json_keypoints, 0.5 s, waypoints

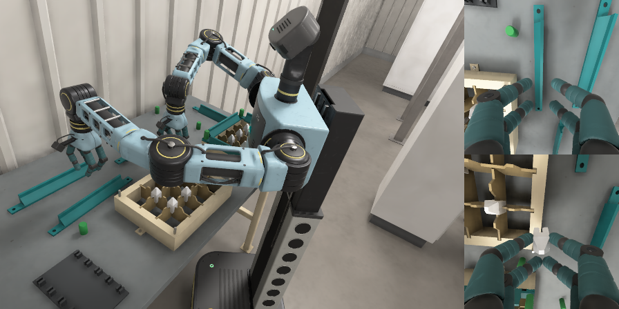R 376 -112 133, 0 -2 -100, 88 -47 1, 18, tips 19 -18 130, 19 17 131, -19 9 128, -19 -7 127. L 600 85 150, 0 0 -100, 86 -50 0, 25, tips 19 20 131, 19 -20 131, -19 -20 131, -19 19 131. Base. Camera 302 798 760, -13 -81 -57, -98 4 17
{"right": {"points": [375.4, -109.5, 252.6, 358.8, -102.5, 132.4, 392.5, -120.6, 132.8], "thumb": [18.7, -17.6, 130.3], "index": [18.6, 16.9, 130.8], "middle": [-18.6, 8.9, 127.6], "ring": [-18.6, -6.9, 127.4]}, "left": {"points": [599.8, 85.3, 270.3, 619.2, 74.2, 150.3, 580.6, 96.6, 150.3], "thumb": [18.6, 20.5, 130.9], "index": [18.6, -20.4, 131.0], "middle": [-18.6, -19.9, 131.1], "ring": [-18.6, 19.5, 131.3]}, "base": [0.0, 0.0, 0.000]}

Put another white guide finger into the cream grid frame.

{"right": {"points": [359.3, 10.2, 241.3, 349.5, 16.1, 121.3, 368.6, 3.1, 121.3], "thumb": [18.7, -10.7, 128.6], "index": [18.6, 6.0, 126.8], "middle": [-18.6, 8.0, 127.1], "ring": [-18.6, -5.9, 127.1]}, "left": {"points": [600.0, 84.3, 270.5, 619.4, 73.4, 150.4, 580.1, 96.2, 150.6], "index": [18.6, -20.9, 131.4], "middle": [-18.6, -20.2, 131.2], "ring": [-18.6, 18.7, 130.6]}, "base": [0.0, -0.1, 0.001]}
